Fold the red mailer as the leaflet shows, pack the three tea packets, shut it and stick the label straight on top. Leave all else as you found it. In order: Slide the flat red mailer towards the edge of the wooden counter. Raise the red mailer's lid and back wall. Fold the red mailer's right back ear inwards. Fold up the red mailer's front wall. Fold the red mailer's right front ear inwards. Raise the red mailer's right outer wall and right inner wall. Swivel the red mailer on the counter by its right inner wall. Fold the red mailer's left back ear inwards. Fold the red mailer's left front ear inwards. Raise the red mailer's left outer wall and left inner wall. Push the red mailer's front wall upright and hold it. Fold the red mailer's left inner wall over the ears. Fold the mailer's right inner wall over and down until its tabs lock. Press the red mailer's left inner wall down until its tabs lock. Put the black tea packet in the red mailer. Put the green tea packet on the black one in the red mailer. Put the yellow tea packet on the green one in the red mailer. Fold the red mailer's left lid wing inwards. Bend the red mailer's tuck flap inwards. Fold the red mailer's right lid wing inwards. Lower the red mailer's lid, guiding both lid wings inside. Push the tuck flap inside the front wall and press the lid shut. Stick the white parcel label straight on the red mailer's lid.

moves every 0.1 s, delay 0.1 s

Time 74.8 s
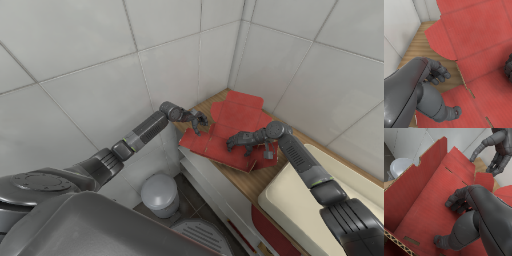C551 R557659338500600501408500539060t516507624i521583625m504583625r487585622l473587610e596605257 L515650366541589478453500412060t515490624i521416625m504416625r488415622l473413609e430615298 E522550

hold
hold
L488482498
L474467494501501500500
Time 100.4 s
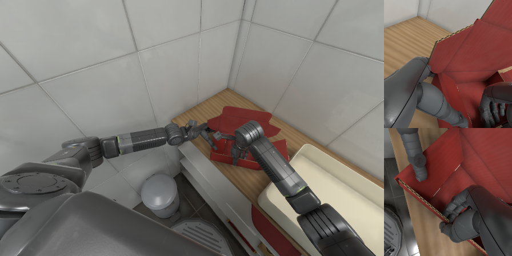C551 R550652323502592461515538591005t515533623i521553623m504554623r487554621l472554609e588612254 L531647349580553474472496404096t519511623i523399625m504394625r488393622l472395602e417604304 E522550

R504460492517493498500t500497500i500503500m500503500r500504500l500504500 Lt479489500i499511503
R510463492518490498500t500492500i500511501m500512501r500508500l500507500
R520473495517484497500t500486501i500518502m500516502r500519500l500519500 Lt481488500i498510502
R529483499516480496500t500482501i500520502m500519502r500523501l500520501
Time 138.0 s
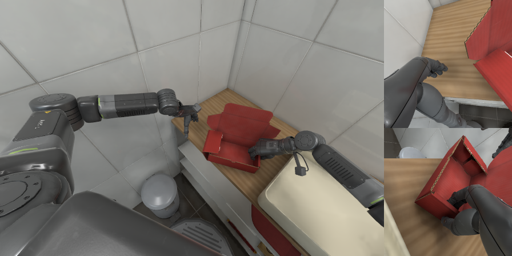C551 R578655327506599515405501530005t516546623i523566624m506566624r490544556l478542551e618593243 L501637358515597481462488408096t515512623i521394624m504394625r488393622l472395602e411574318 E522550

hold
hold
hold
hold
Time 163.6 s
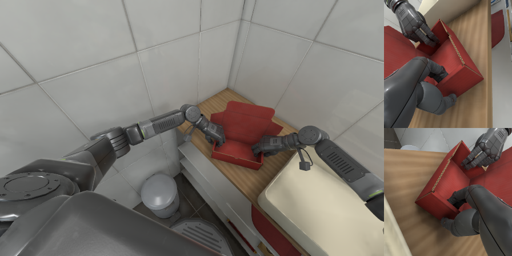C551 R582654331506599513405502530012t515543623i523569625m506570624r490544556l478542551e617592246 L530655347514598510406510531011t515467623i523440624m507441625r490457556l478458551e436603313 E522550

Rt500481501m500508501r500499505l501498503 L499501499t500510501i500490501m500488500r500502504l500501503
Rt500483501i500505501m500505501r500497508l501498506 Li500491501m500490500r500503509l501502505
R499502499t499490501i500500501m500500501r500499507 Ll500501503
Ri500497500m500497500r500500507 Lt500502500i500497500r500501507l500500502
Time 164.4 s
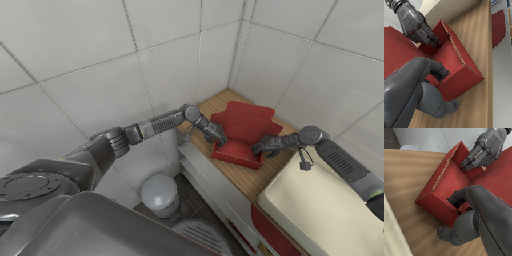C551 R582654331506599514405502531034t515523624i523572626m506572625r490540568l478539559e617592246 L530654348515598511405511531034t515477624i524429625m507429625r490461566l478460558e436603313 E522550

R498486497 L500485497
R498475497r500500502 L500474497r500499504
R498468496r500500499 L498467496r500499498
R497466494r500500498 L497464494r500500496
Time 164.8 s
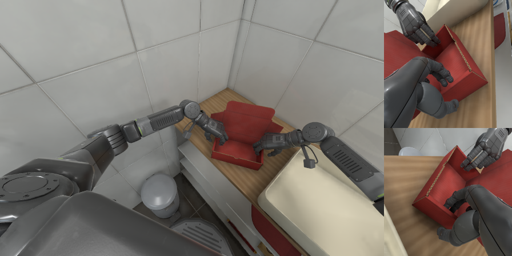C551 R582645329506599513405502531034t515523624i523571626m506572625r490539571l478539559e619589244 L529646346514598510405510531034t515477624i524429625m507429625r490459572l479461559e433600314 E522550

R497466492r500501495 L497464492
R497473494 L498471494
R499486497 L499486496r500500498
L500497499r500500498
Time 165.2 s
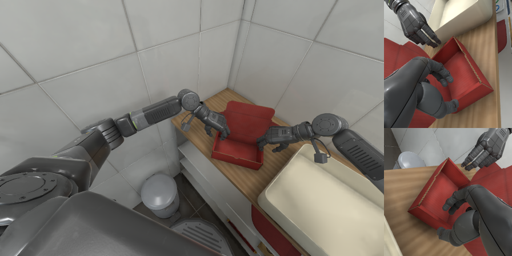C551 R581635327506599513405502531034t515523624i523571626m506572625r490540567l478539559e622585243 L529635344514598510406510531034t515477624i524429625m507429625r490459568l479461559e431597316 E522550

hold
hold
hold
hold
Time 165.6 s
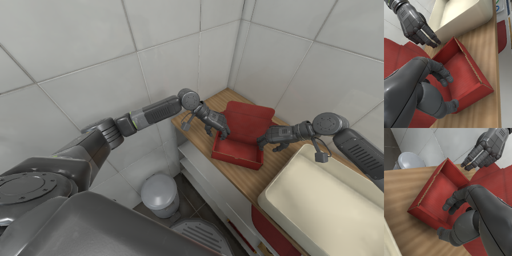C551 R581635327506599512405502530034t515523624i523571626m506572625r490540567l478539559e622585243 L529635344514599510406510531034t515477624i524429625m507429625r490459567l479461559e431597316 E522550

R499500498 L499498498
L499498498
R499499499
L499499499
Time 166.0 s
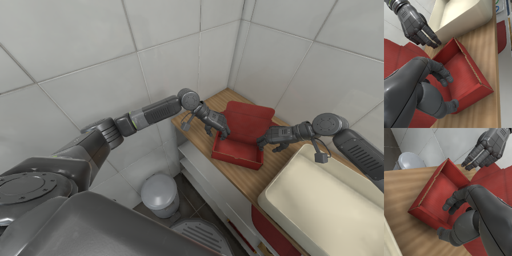C551 R581635327506599512405502530034t515523624i523571626m506572625r490540567l478539559e622585243 L529635344514599510406510531034t515477624i524429625m507429625r490459567l479461559e431597316 E522550

hold
hold
Lt500504501i500495501m500498500r500501500
Lt500514502i500485503m499489502r500504511l500501504
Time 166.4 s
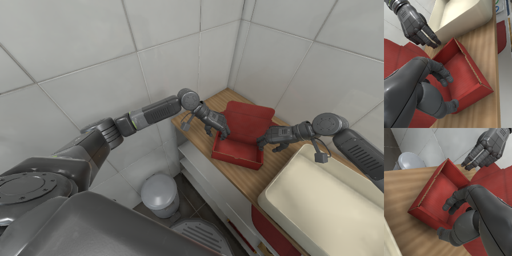C551 R581635327506599512405502530034t515523624i523571626m506572625r490540567l478539559e622585243 L529635344514599510406510531035t515478624i524428625m507429625r490459567l479461559e431597316 E522550

Lt500524501i498473501m499477502r498489540l501499526
Lt501528499i498473498m498470500r496456553l497476546
Lt500523497m498477499r497438542l492442540
Lt500513497i499491497m498486498r499448517l491439519
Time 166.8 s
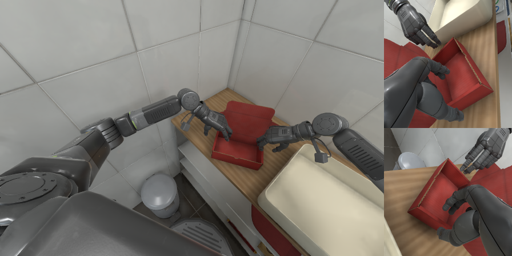C551 R581635327506599512405502530034t515523624i523571626m506572625r490540567l478539559e622585243 L528635344514599510406510531093t515507625i522398625m505399627r487425621l476441605e431597316 E522550

Lr501469501l496461500
Lr501486498l500485495
Lr500493499l501494497
Rt500496501i500505501m500502500 Ll501494497
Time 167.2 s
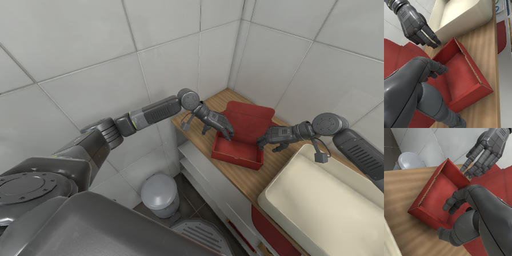C551 R581635327506599512405502530034t515523624i523571626m506572625r490540567l478539559e622585243 L529635344514599510406510531096t515512623i521397625m504394626r488394622l472400605e431597316 E522550

Rt500486502i500516502m500511502r500498512l501498505
Rt500475501i499524501m499523502r498509538l501500526 Ll500498499
Rt500471498i498528497m498529500r496541554l497524546
Rt500478496m498523498r496564542l492560539
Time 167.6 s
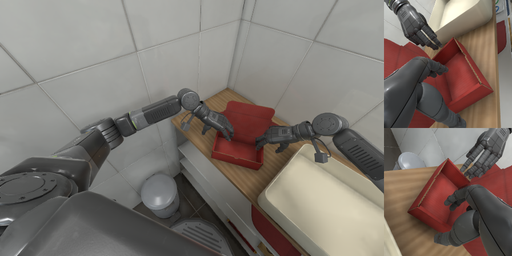C551 R581635327506599512405502530079t515500626i523595627m505592628r488548604l479539586e622585243 L529635344514599510406510531096t515512623i521397625m504394625r487393622l472395602e431597316 E522550

Rm499514498r498557518l492563518
Rt500495499i499504499r501531501l496540499
Rt500498500r501512498l500514495
Rl500506497
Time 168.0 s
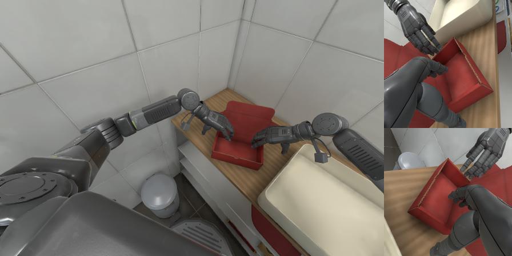C551 R581635327506599512405502530096t515488623i521606624m504606626r487605622l472600605e622585243 L529635344514599510406510531096t515512623i521397625m504394625r487393622l472395602e431597316 E522550

hold
hold
hold
hold
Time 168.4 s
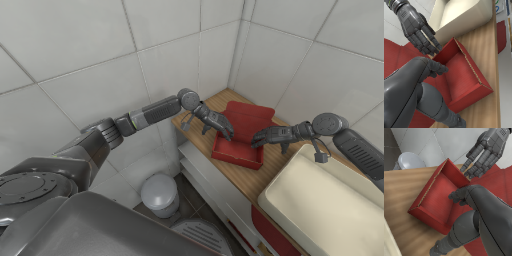C551 R581635327506599512405502530096t515488623i521606624m504606626r487607622l471604602e622585243 L529635344514599510406510531096t515512623i521397625m504394625r487393622l472395602e431597316 E522550

hold
hold
hold
hold
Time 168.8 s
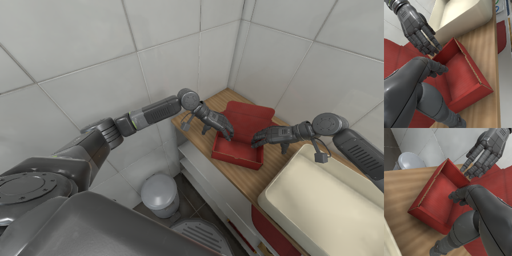C551 R581635327506599512405502530096t515488623i521606624m504606626r487607622l471604602e622585243 L529635344514599510406510531096t515512623i521397625m504394625r487393622l472395602e431597316 E522550

hold
hold
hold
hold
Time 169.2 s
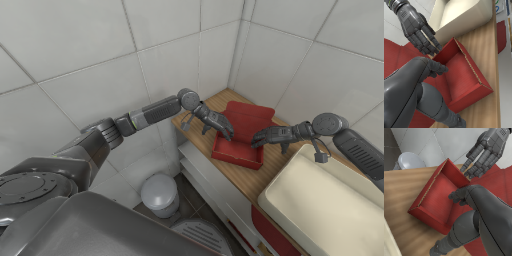C551 R581635327506599512405502530096t515488623i521606624m504606626r487607622l471604602e622585243 L529635344514599510406510531096t515512623i521397625m504394625r487393622l472395602e431597316 E522550

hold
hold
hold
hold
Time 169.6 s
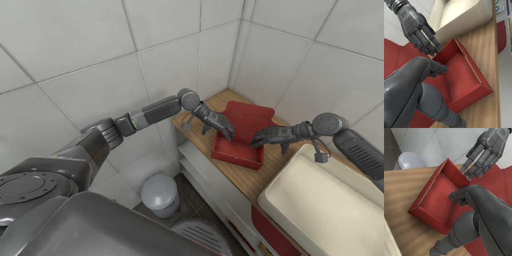C551 R581635327506599512405502530096t515488623i521606624m504606626r487607622l471604602e622585243 L529635344514599510406510531096t515512623i521397625m504394625r487393622l472395602e431597316 E522550

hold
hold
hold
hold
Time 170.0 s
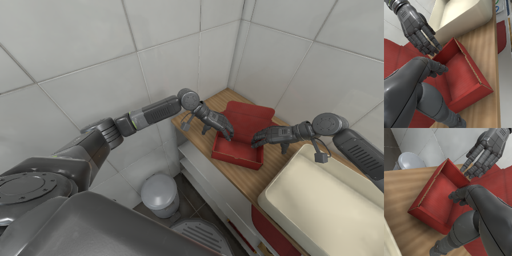C551 R581635327506599512405502530096t515488623i521606624m504606626r487607622l471604602e622585243 L529635344514599510406510531096t515512623i521397625m504394625r487393622l472395602e431597316 E522550

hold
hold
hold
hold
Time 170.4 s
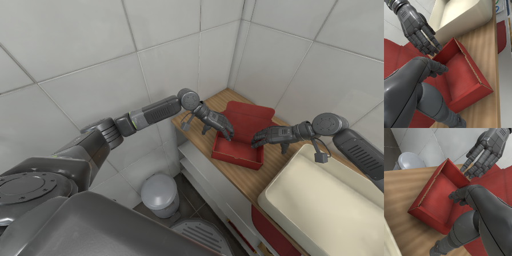C551 R581635327506599512405502530096t515488623i521606624m504606626r487607622l471604602e622585243 L529635344514599510406510531096t515512623i521396625m504394625r487393622l472395602e431597316 E522550

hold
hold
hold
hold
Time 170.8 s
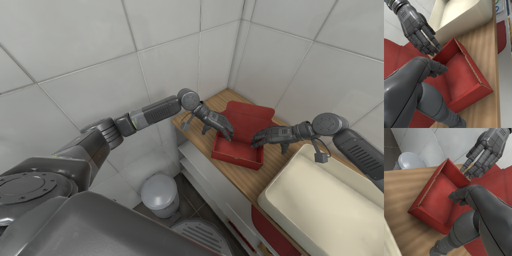C551 R581635327506599512405502530096t515488623i521606624m504606626r487607622l471604602e622585243 L529635344514599510406510531096t515512623i521396625m504394625r487393622l472395602e431597316 E522550

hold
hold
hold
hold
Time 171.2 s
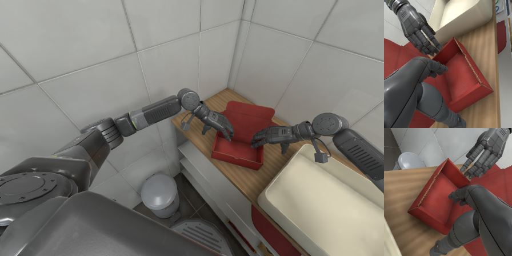C551 R581635327506599512405502530096t515488623i521606624m504606626r487607622l471604602e622585243 L529635344514599510406510531096t515512623i521396625m504394625r487393622l472395602e431597316 E522550

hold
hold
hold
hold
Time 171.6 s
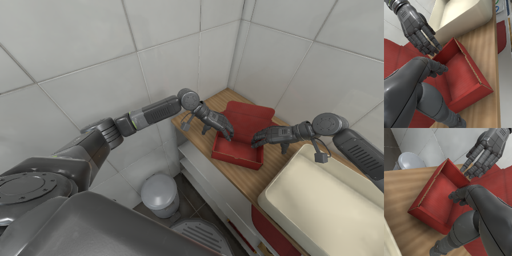C551 R581635327506599512405502530096t515488623i521606624m504606626r487607622l471604602e622585243 L529635344514599510406510531096t515512623i521396625m504394625r487393622l472395602e431597316 E522550

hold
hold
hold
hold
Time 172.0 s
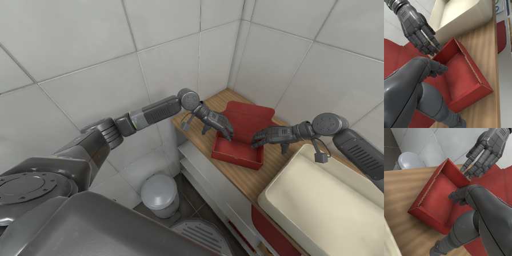C551 R581635327506599512405502530096t515488623i521606624m504606626r487607622l471604602e622585243 L529635344514599510406510531096t515512623i521396625m504394625r487393622l472395602e431597316 E522550

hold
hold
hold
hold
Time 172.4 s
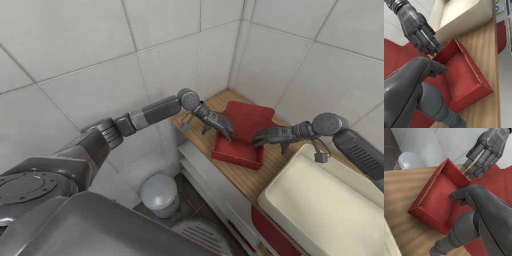C551 R581635327506599512405502530096t515488623i521606624m504606626r487607622l471604602e622585243 L529635344514599510406510531096t515512623i521396625m504394625r487393622l472395602e431597316 E522550

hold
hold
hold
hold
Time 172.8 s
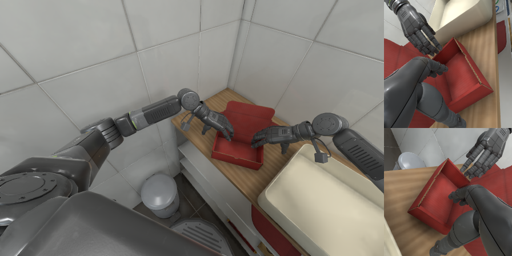C551 R581635327506599512405502530096t515488623i521606624m504606626r487607622l471604602e622585243 L529635344514599510406510531096t515512623i521396625m504394625r487393622l472395602e431597316 E522550

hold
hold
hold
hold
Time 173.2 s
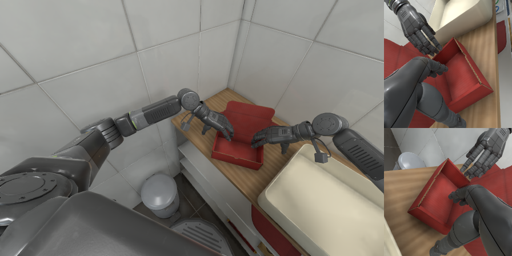C551 R581635327506599512405502530096t515488623i521606624m504606626r487607622l471604602e622585243 L529635344514599510406510531096t515512623i521396625m504394625r487393622l472395602e431597316 E522550

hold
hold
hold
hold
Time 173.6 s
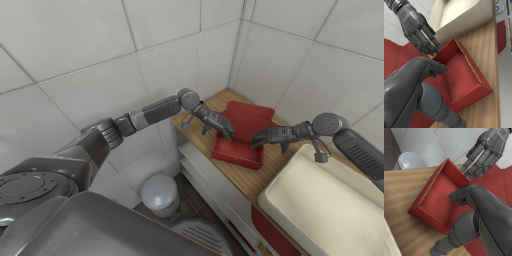C551 R581635327506599512405502530096t515488623i521606624m504606626r487607622l471604602e622585243 L529635344514599510406510531096t515512623i521396625m504394625r487393622l472395602e431597316 E522550

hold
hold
R516494484508500497500t500503501i500493502m500497500r501497500l501498501e515494474 L499478498508500497500
R531488470517500494500t500508501i500487501m500491499r501491500l501494503e526489447 L498457497517500493500
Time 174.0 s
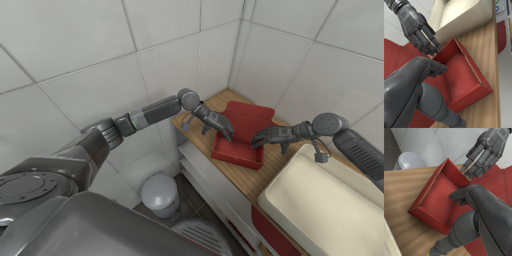C551 R583634325508598516405502530096t515488623i521605624m504606626r487606622l472604602e624584238 L528632343515598514406510531096t515512623i521396625m504394625r487393622l472395602e430596315 E522550

R534480466520501493500t500511501i500485501m500488500r500488500l501492504 L499446494521500492500
R527474471519503495500t500512501i500489500m500488500r500489500 L499446494520500492500
R515464480518506498500t500512500i500490500m500488500r500489500l500495503 L499448496520500492500
R505455488517509500500t500512500i500489500m500488500r500489500l500494503 L498449499520500491500
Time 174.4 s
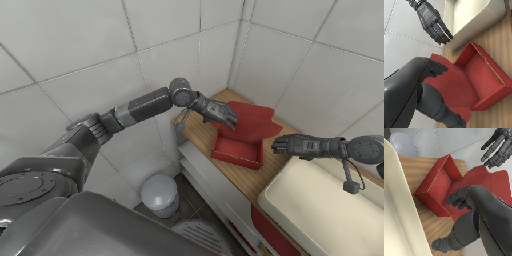C551 R594626316516590540406501534076t515500625i521590626m504593625r488594622l473596606e632580221 L528612344525589539407511534096t515512623i521396625m504394625r487393622l472395602e423592317 E522550

R497449493515511501500t500511500i500489500m500488500r500489500l500492503 L498450498520501491500
R495449494514511501500t500511500i500489500m500488500r500488500l500488502 L497453498519501492500
R496467496509507501500t500510500i500495500m500488500r500488500l500489501 L498470498512500496500
R498488498t500509500i500494500m500495500r500494500l500489500
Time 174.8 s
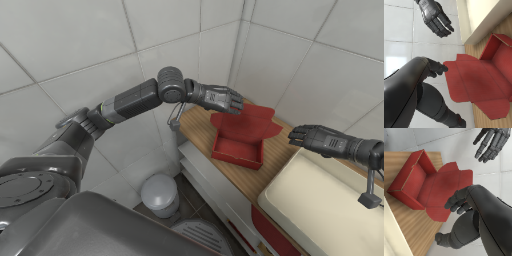C551 R594605313522580556412491547045t515515625i521575626m504576625r488578622l473583610e635571205 L528591344535571562408512538096t515512623i521396625m504394625r487393622l472395602e419587318 E522550

Rt500502500m500495500r500495500l500491499
Rt500503500r500497500l500497500
Rt500501500m500499500l500497500
R499499500t500507499i500496499m500498500 L499499499
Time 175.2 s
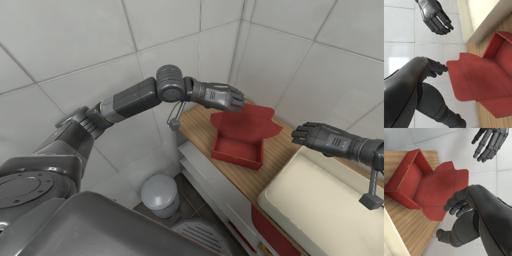C551 R594604313522580556413490548037t515520625i521572626m504572625r488572622l472576609e635571205 L528591344535570562408512538096t515512623i521396625m504394625r487393622l472395602e419587317 E522550

R499499500t500501500i500499500m500499500
R500499501t500501500
Ri500502500
Rm500501500
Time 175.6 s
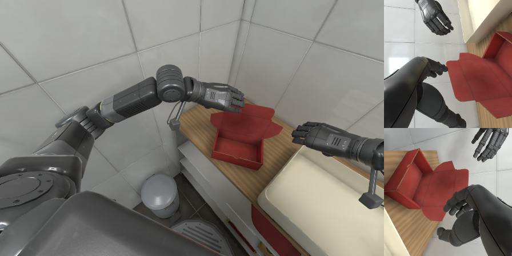C551 R594604314522580556413491548034t515522624i521571625m504571625r488572622l472574609e635571206 L528590344535571562408512538096t515512623i521396625m504394625r487393622l472395602e419587318 E522550

hold
hold
B500499499
B498494490
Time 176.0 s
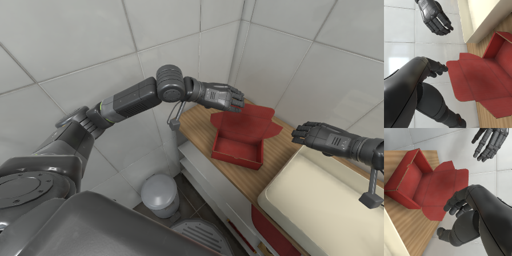C551 R594604313522580556413491548034t515522625i521571625m504572625r488572622l472574609e635571206 L529590344535571562408512538096t515512623i521396625m504394625r487393622l472395602e420587317 E522550

B494484475
B490473459
R504499495 B487464447
B484458437
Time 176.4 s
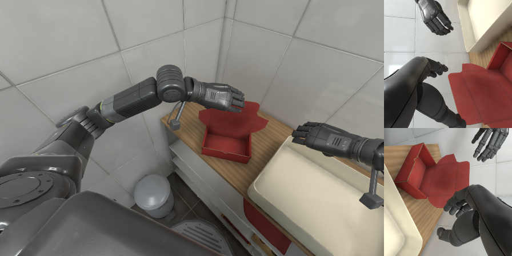C551 R595604313522580556413491548035t515522625i521572625m504572625r488572622l472574609e636570204 L529591343535571562408512538096t515512623i521396625m504394625r487393622l472395602e421587316 E522550

L501499498500500500500 B483455432
L498499499 B483455432
B483457434
B485463443
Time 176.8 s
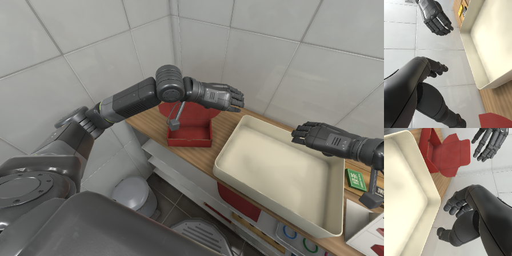C551 R594604313522580556413490547035t515522625i521572625m504572625r488572622l472574609e634571206 L528591343535571562408512538096t515512623i521396625m504394625r487393622l472395602e418587317 E522550

B488469453
B492478467
B496489483
B500494491
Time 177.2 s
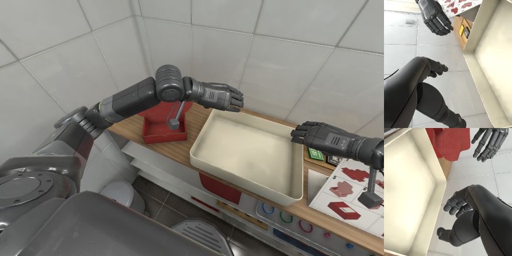C551 R593604314522580557413490547035t515522625i521572625m504572625r488572622l472574609e633571208 L527590344535571562408512538096t515512623i521396625m504394625r487393622l472395602e417587319 E522550

B502489484
B503478469
B503467453
B502458441
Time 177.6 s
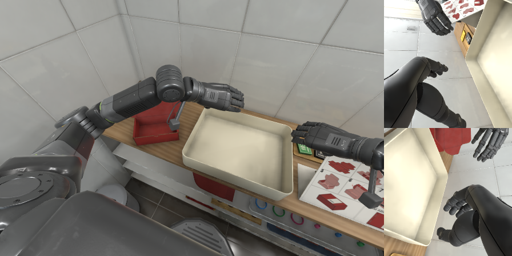C551 R595604313523580556412491548035t515522625i521572625m504572625r488572622l472574609e638571204 L529591343536571561408513538096t515512623i521396625m504394625r487393622l472395602e422587316 E522550

B502453435
R500498498501500500500 B503451431
R496497499 B503453432
B502456438
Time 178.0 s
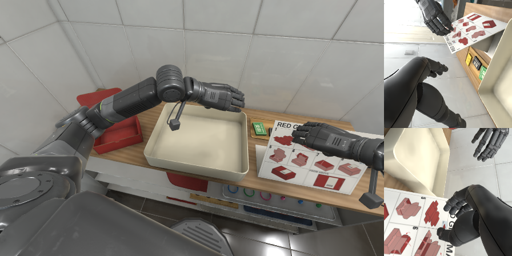C551 R594604313522580556413490548035t515522625i521572625m504572625r488572622l472574609e634571205 L528591343535571562408512538096t515512623i521396625m504394625r487393622l472395602e418587317 E522550

B502463448
B502472459
B501483474
B501493489
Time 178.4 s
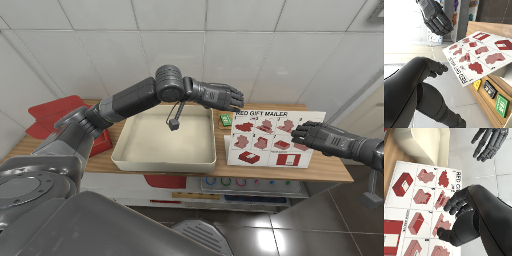C551 R593604314522579557413490547035t515522625i521572625m504572625r488572622l472574609e633571208 L528590344535571562408512538096t515512623i521396625m504394625r487393622l472395602e415587317 E522550

B503494490
B508487477
B514476460
B518467447
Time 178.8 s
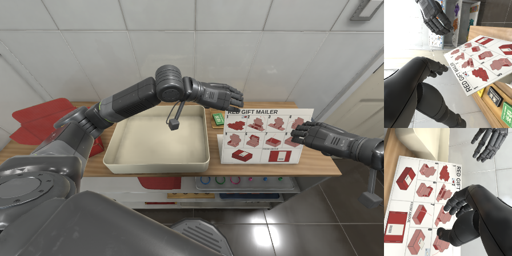C551 R595603313523579557412491548035t515522625i521572625m504572625r488572622l472574609e639571206 L529590344536570562409513538096t515512623i521396625m504394625r487393622l472395602e423587317 E522550

B521460437
B522457433
B522457431
B521459434
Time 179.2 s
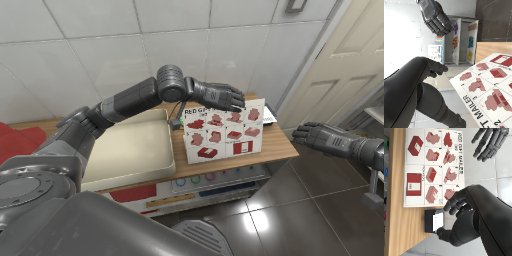C551 R594605313522580556413490548035t515522625i521572625m504572625r488572622l472574609e632571208 L528591343535571561408512538096t515512623i521396625m504394625r487393622l472395602e414587314 E522550

B518464441
B515470451
B511480466
B506489482
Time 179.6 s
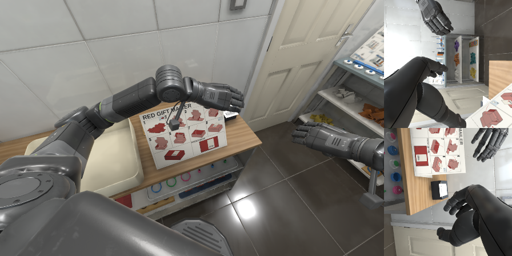C551 R593605313522580557413490547035t515522625i521572625m504572625r488572622l472574609e633571205 L528591343535571562408512538096t515512623i521396625m504394625r487393622l472395602e417587317 E522550

hold
hold
hold
hold
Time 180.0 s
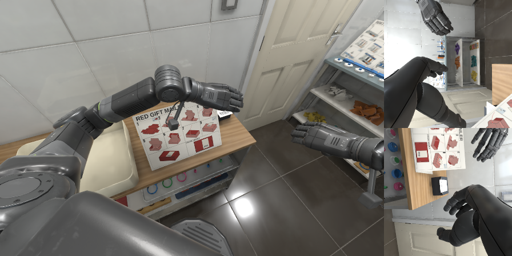C551 R594604314522579557412491547035t515522625i521572625m504572625r488572622l472574609e635571206 L528590344535571562408512538096t515512623i521396625m504394625r487393622l472395602e419587317 E522550

hold
hold
hold
hold
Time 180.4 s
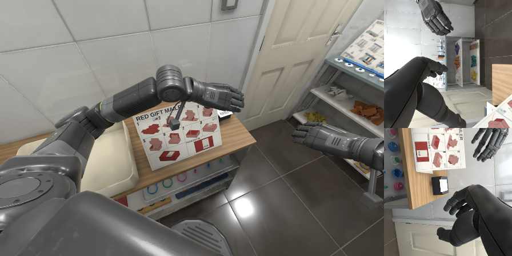C551 R594604314522580557413490548035t515522625i521572625m504572625r488572622l472574609e635571206 L528591344535571562408512538096t515512623i521396625m504394625r487393622l472395602e419587317 E522550

hold
hold
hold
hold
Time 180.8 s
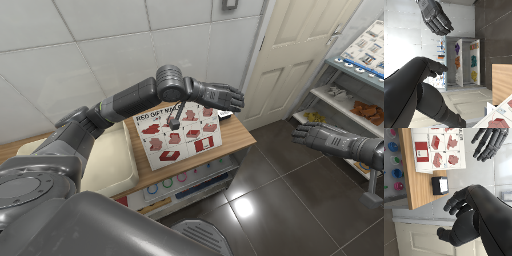C551 R594604314522579557413490548035t515522625i521572625m504572625r488572622l472574609e635571206 L528591344535571562408512538096t515512623i521396625m504394625r487393622l472395602e419587317 E522550

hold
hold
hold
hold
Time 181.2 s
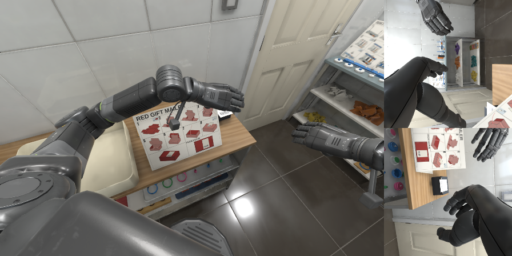C551 R594604314522579557413490548035t515522625i521572625m504572625r488572622l472574609e635571206 L528591344535571562408512538096t515512623i521396625m504394625r487393622l472395602e419587317 E522550

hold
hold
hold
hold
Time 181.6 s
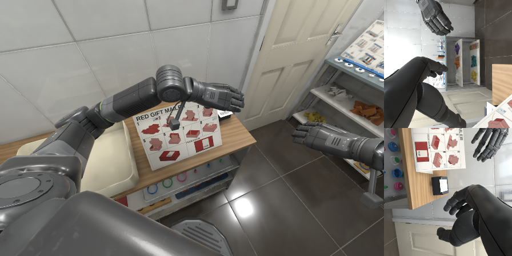C551 R594604314522579557413490548035t515522625i521572625m504572625r488572622l472574609e635571206 L528591344535571562408512538096t515512623i521396625m504394625r487393622l472395602e419587317 E522550

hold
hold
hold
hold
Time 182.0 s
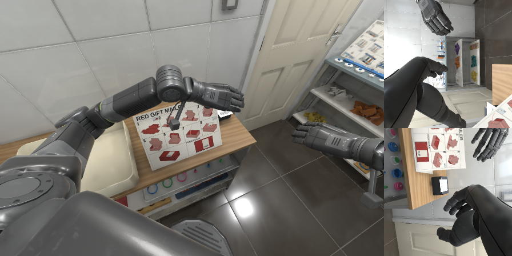C551 R594604314522579557413490548035t515522625i521572625m504572625r488572622l472574609e635571206 L528591344535571562408512538096t515512623i521396625m504394625r487393622l472395602e419587317 E522550

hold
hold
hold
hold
